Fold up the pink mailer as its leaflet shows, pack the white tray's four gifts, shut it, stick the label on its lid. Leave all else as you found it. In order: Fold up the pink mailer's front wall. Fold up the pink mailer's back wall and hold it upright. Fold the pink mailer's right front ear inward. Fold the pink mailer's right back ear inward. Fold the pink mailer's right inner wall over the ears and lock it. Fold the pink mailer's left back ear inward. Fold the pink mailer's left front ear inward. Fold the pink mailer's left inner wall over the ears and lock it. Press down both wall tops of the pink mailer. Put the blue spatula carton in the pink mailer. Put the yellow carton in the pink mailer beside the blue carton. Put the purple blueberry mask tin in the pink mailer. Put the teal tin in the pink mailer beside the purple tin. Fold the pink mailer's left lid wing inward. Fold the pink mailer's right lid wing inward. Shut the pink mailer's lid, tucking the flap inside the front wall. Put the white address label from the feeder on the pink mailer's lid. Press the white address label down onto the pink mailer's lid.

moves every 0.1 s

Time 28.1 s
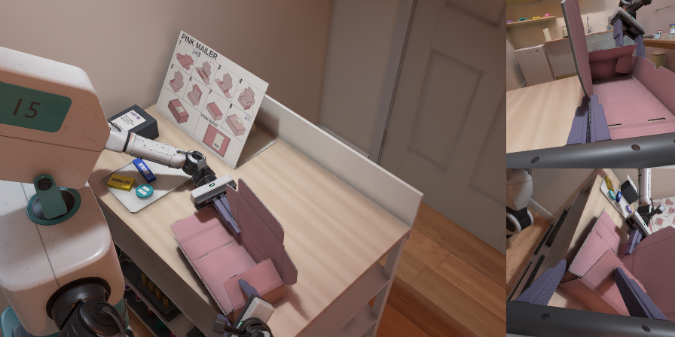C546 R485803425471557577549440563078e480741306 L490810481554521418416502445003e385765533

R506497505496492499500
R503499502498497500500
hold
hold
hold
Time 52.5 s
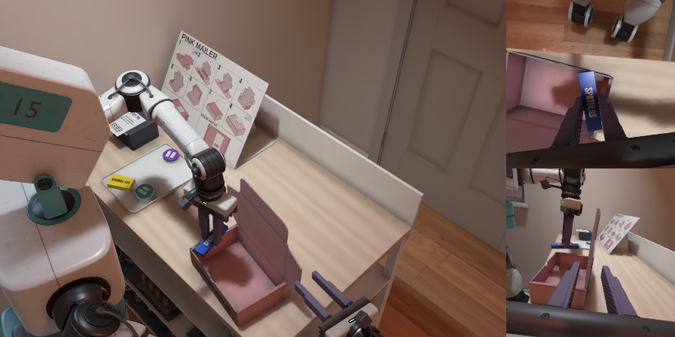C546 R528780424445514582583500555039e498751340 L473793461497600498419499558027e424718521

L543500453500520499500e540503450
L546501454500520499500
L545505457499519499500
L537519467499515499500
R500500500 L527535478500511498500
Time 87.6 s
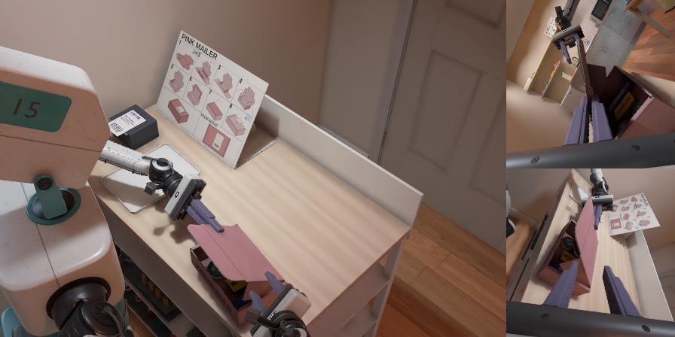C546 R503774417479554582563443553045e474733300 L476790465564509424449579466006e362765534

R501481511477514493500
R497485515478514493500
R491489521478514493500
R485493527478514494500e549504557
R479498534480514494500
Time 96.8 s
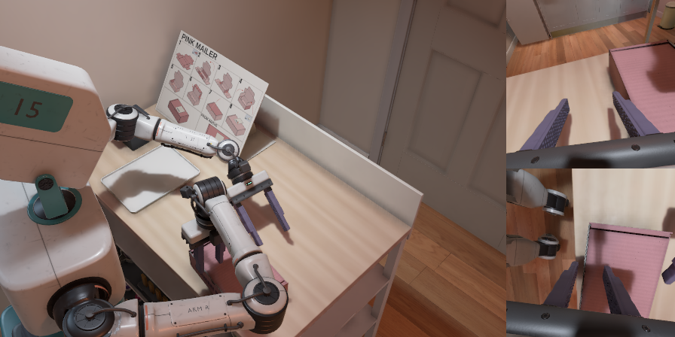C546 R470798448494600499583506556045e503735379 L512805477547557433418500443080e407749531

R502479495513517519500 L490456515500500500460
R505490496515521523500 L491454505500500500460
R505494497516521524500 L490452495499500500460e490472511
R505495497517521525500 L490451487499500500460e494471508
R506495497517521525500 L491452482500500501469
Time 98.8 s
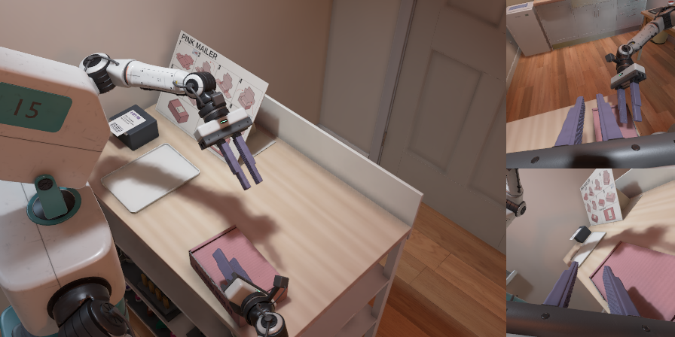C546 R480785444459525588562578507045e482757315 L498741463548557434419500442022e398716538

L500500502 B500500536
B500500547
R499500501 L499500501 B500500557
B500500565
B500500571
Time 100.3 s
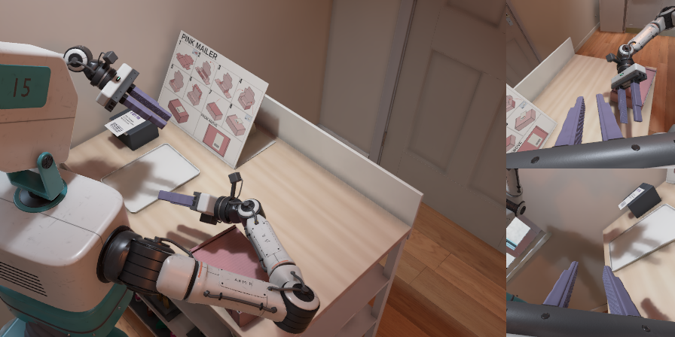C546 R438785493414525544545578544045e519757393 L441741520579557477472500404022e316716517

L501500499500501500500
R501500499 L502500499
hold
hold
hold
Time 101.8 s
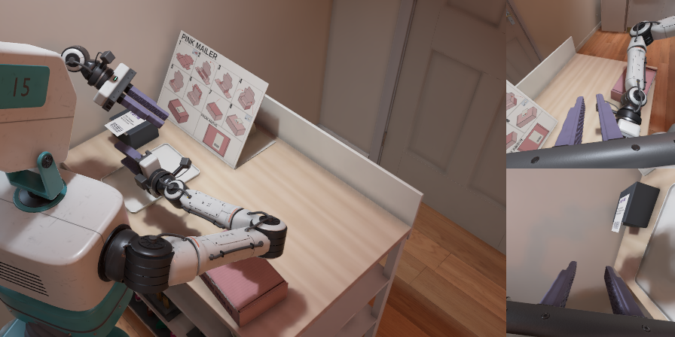C546 R401782536432511573511599496051e504760441 L440741520579557478473500404022e315716516

R475523545486517515500
R479527544486517515500
R480529543487517516500
R481529543487517515500
R485527542490513512500
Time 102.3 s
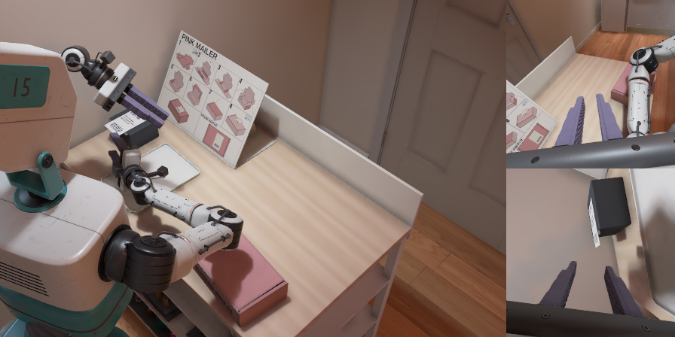C546 R389796560454514587478594473051e477772454 L440741520579557477472500404022e315716516

R490522539493509508500
R496514524
hold
R500501501
hold
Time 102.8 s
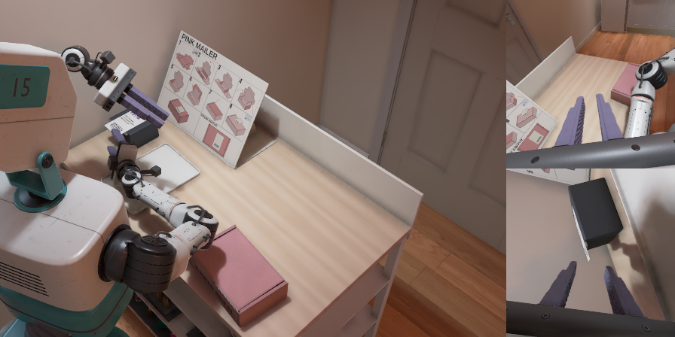C546 R386802571459516590469590470051e464775456 L440741520579557477472500404022e315716516

R499500502
R500500509
R499499517
R499499521
R499500521500501500492
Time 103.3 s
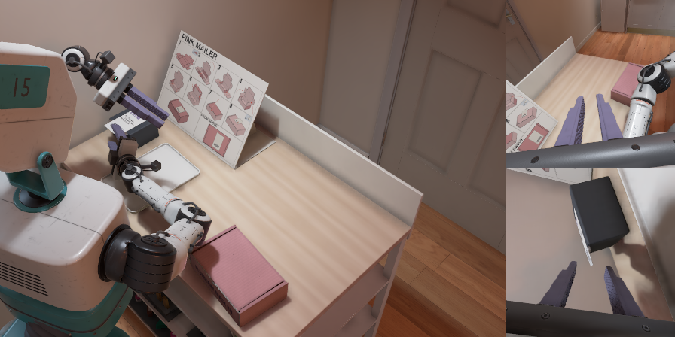C546 R386802577459516590469590470051e458774459 L440741520579557477473500404022e315716516

R500498517
R500495512
R500495507500500500500
hold
hold
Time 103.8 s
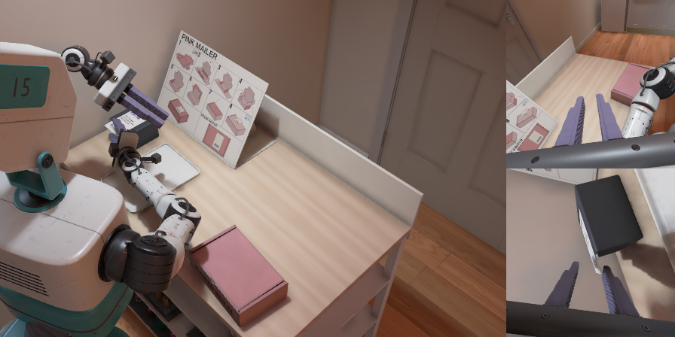C546 R386801582460516590469590470043e453772461 L440741520579557477472500404022e315716516

R500500500500500500460
R500500500500500500460
R501500500500500500477
hold
R500499499
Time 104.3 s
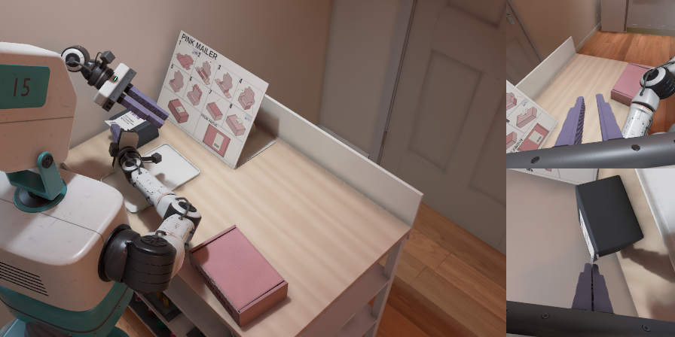C546 R386801583460516590469590470000e453772461 L440741520579557477472500404022e315716516

R499491499501500499500
R498483497502500497500e512486508
R497479495503500497500e515484508
R499478494504500496500
R502475489505500494500
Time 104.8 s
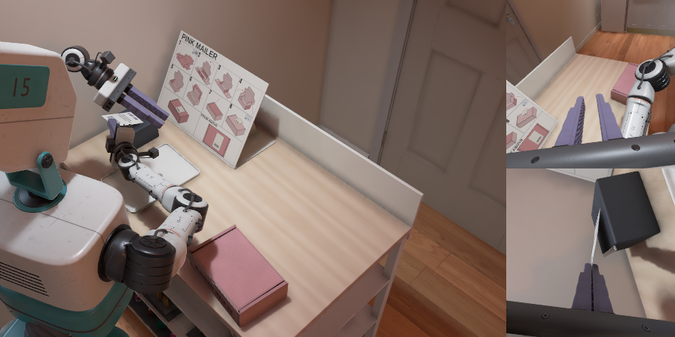C546 R385792581461514591473593474000e459766463 L440741520579557477472500404022e315716516

R504471482507500493500
R506471477508500492500
R505473477507499493500
R503483486505499495500
R501494495
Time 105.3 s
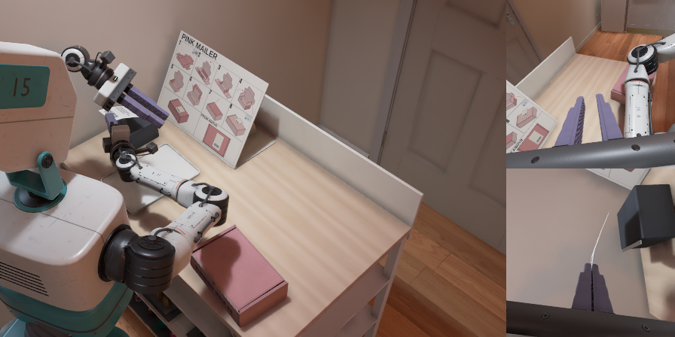C546 R388779570462508592485598485000e472761463 L440741520579557477472500404022e315716516

hold
hold
B500500499
B500500493
B500500482
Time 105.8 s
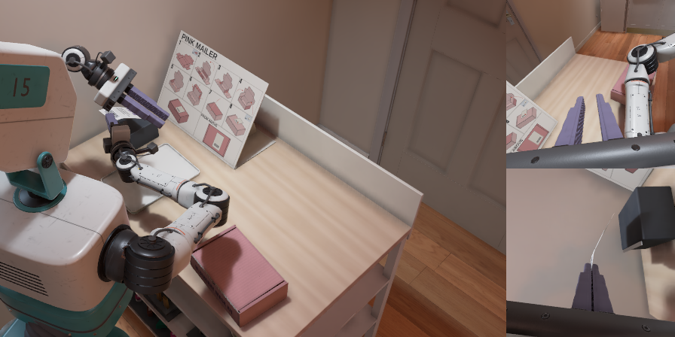C546 R388779570462508592485598486000e472761462 L441741520579557477472500404022e316716517

B500500469
R502500500 B500500456
R502500500 L501500499 B500500446
L502500499 B500500437
R501499500 B500500431
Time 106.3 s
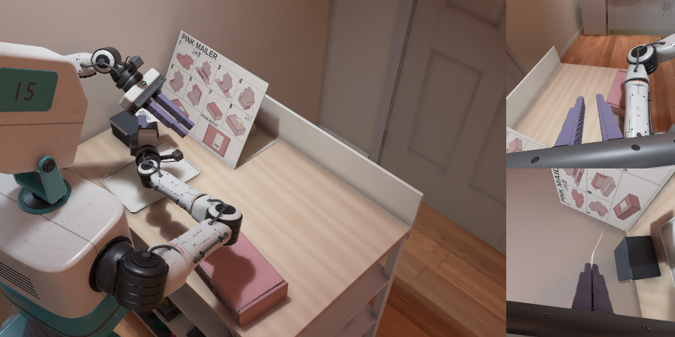C546 R413779568476508597483598488000e481761447 L457741510574557465458500409022e336716528

R501499500500501500500 B500500427
R501500500 B500500425
B500500425
B500500427
B500500432
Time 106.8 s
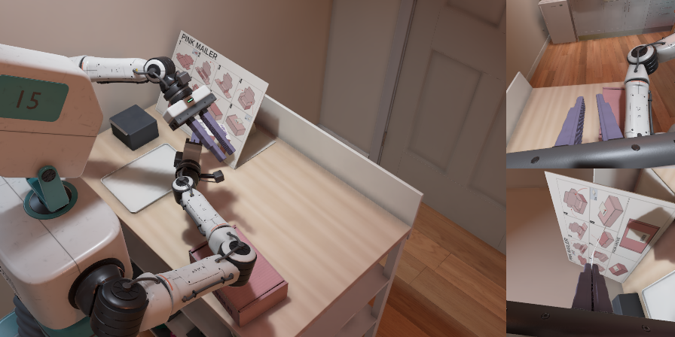C546 R461779553508508599480598494000e488761419 L485741484560557444432500426022e372716537

B500500440
R499500500 B500500450
L499500501 B500500460
R499500501 B500500472
R499500501 B500500485
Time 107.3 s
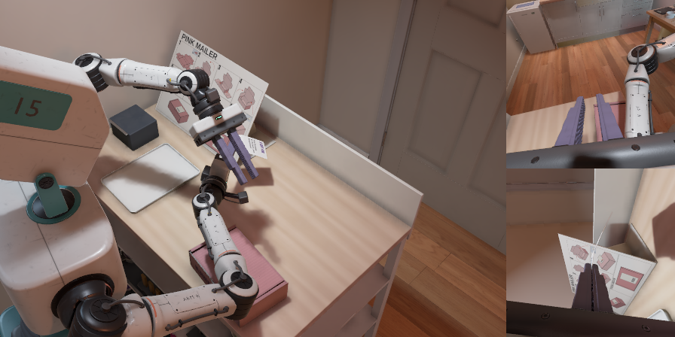C546 R485779538525508596479598497000e488761401 L497741466550557435420500440022e395716538

R498500501 L499500502
hold
hold
hold
hold
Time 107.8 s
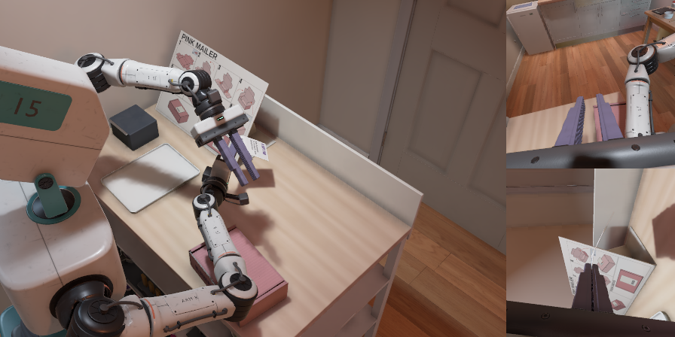C546 R485779537526508596479598497000e488761401 L497741466549557434420500440022e395716538

R499502477500497500500
R499505454500493500500
R501506443501491499500
R499506444501491499500e517503441
R499506445500491500500e512501441
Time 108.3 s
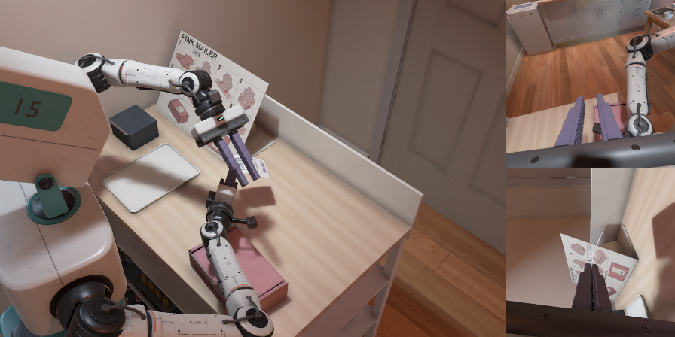C546 R485781515515507599481598496000e496763378 L497741465549557434420500440022e395716538

R499506445500491500500e504504439 L499502501
R499506444501491499500e496507437 L494515501504502502500
R498505445501492499500e488511437 L489530502508504505500
R498505449501492500500 L488535503509505505500
R499505452500492500500 L488533502508505505500
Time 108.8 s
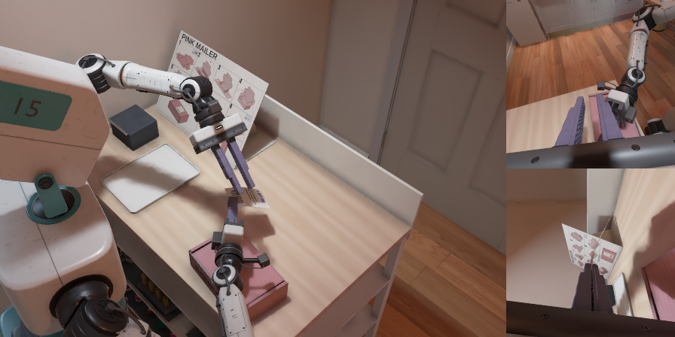C546 R484784486500507600482598494000e493767345 L493752466543565438417501444022e396717538

R500506452500492499500 L488533503508505505500
R499505450500492499500e453526453 L487534503508505505500
R499507446500492499500e457514456 L487536503509505506500
R499505446501492500500e464503461 L487537503509505506500
R499505445502492500500e470495464 L486537504509505506500
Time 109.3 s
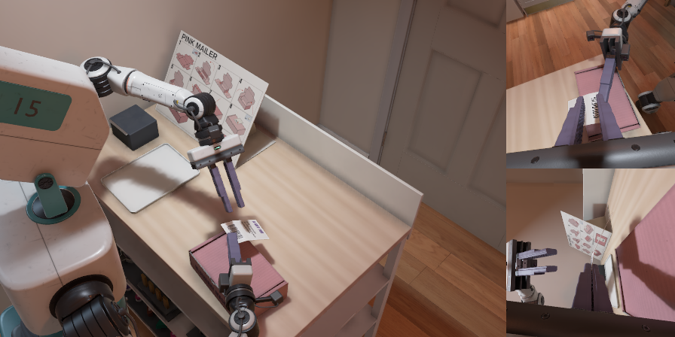C546 R484787458486508599484598490000e472775320 L486771468530578445412501452022e398719537

R499505445502491500500e477487467 L486537505510506505500
R499503458501493500500e485488477 L489528503508505504500
R500501480 L495514501
hold
hold
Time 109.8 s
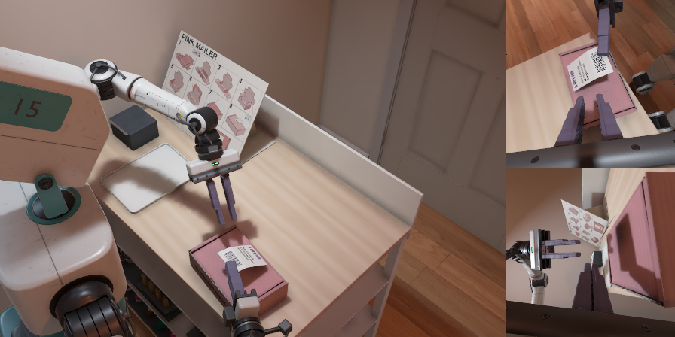C546 R484789441477507597486598490000e465771310 L482782469522585452409500458022e400720536

hold
hold
R499508497500499501500 L509508486500499500500
R498517494499499502500 L518517473
R498519494496499505500 L521521467
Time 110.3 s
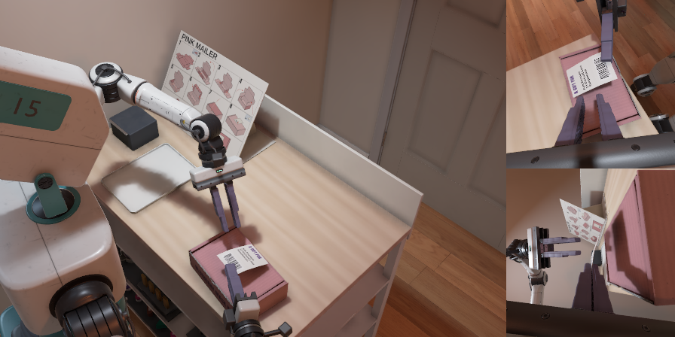C546 R483792440476507597484598489000e464772310 L486786464522585452410500457022e406721533

R498515496494499508500 L520520469500499500500e529503481
R499511498492500511500 L517520474e524505483
R499509498491500512500 L515519479500499499500
R499508499490500512500 L512520484
R498507499491500512500 L510520487
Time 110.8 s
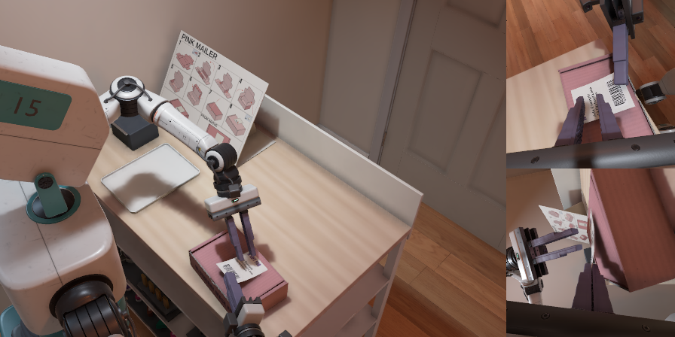C546 R483798439473516595466591475000e468768310 L495797450523585452410500456022e419725524

R499504499495500508500 L507516493
L502512498
R500500500499500500500 L500510501
R500499500500500500514 L500509500
R500499500 L500507501
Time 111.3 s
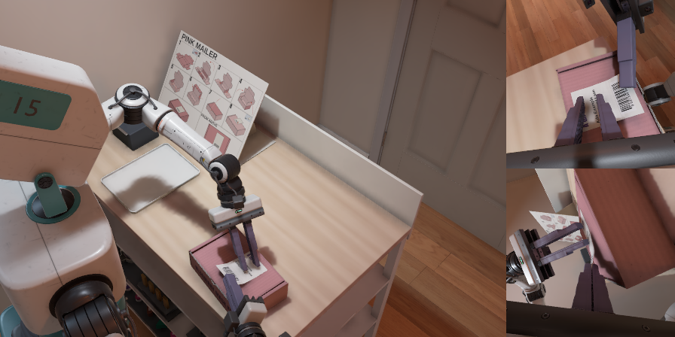C546 R482799438472519594459586471000e470766310 L496803448523585452410500456022e421729522

hold
hold
hold
hold
R500500499
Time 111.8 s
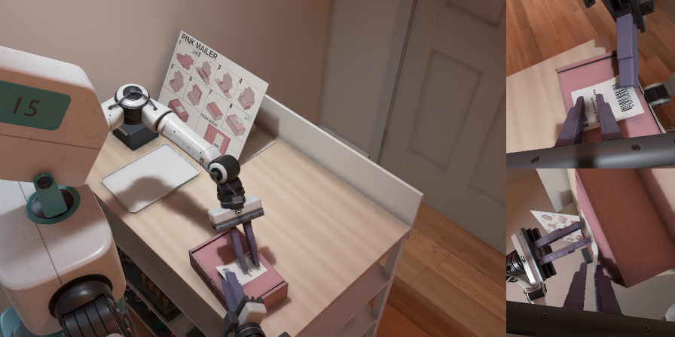C546 R482799438472518594459587471014e470766310 L496803448524584452410500456022e421729523

R494499493
R488498487
R486498484
R488497484500500500540 L499503500
R497492483500499500540 L497496499
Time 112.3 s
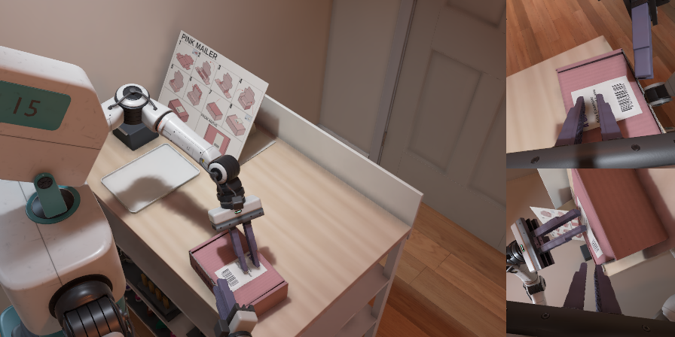C546 R477798432472518594459587471014e466760304 L496803448524585452410501456022e421729523

R508487482500499500540 L493489496
R513484481500500500540 L486489490
R513484481500500500540 L479496485
R513484482500500500525 L478502484
R514485482 L482505486
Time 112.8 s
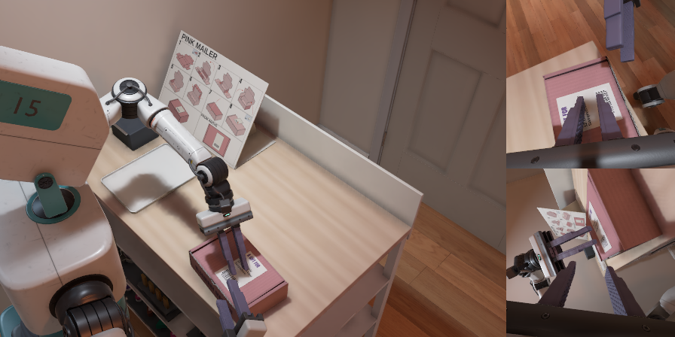C546 R483790422472519594460587470054e467747299 L488801443524585453410500456022e419725524

R514485482e502485498 L489511492e501499499
R512485483e508466498 L496513497
R507491490e511468501 L499509500
R502497497e506488503 L499502501500500501540
Re500501500 L497487503500500501540
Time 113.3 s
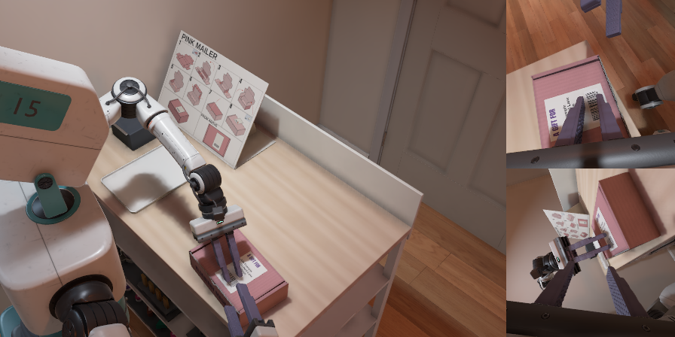C546 R487784415472519594460587470060e470734298 L485804441524585452410500456022e419725524

L494470508500500501540
L486465520500500500540
L477471531500500500536
L473475537
L473477538
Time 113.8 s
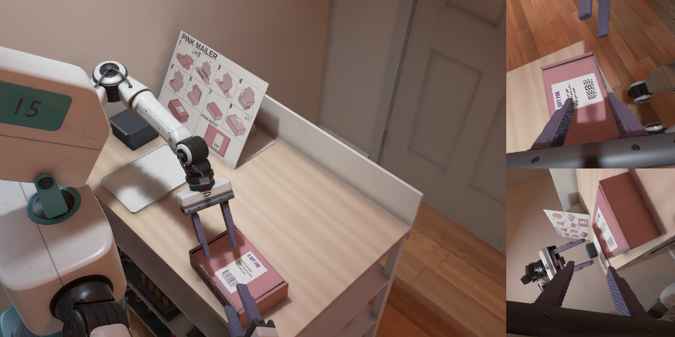C546 R487784415472519594460587471060e470734298 L476789453524585453410500455062e405718534

L473477538
L474479536
L483486522
hold
R501500500 L500500500
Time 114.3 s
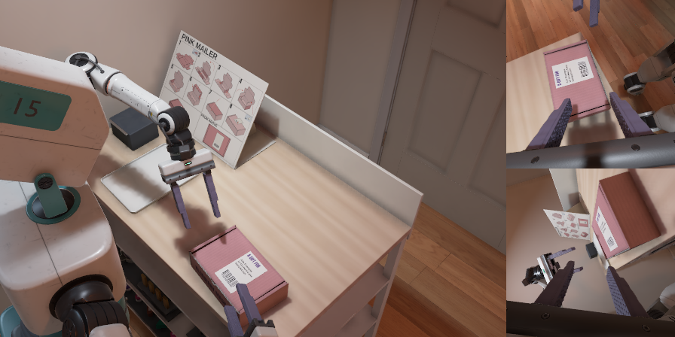C546 R487784415472519594460587471060e470734298 L466780467524585452410500456070e388717540

hold
hold
hold
hold
hold
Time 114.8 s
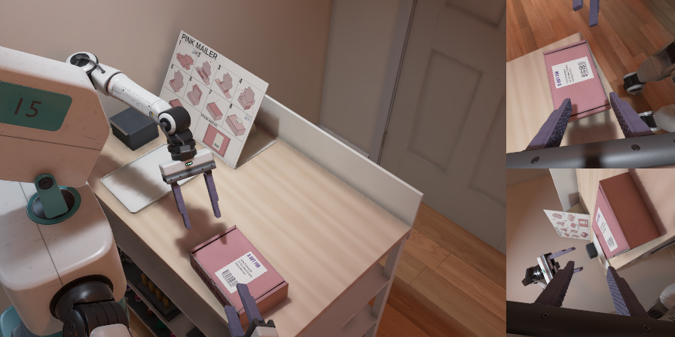C546 R488784415472519594460587471060e470734298 L466780467523585452410500456070e388717540

hold
hold
hold
hold
hold
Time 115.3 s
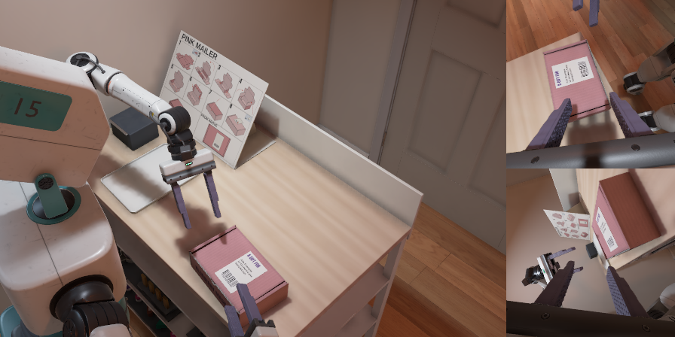C546 R488784415472519594460587471060e470734298 L466780467523585452410500456070e388717540

done
